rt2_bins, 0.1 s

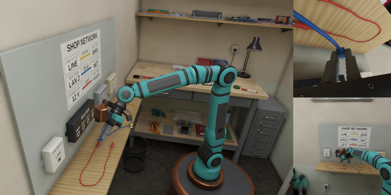R 683 385 99, 34 56 -76, -77 62 11, 13. Camera 412 1151 713, 9 -89 -44, -99 -13 7

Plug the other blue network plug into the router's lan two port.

0 131 124 131 126 126 108 255
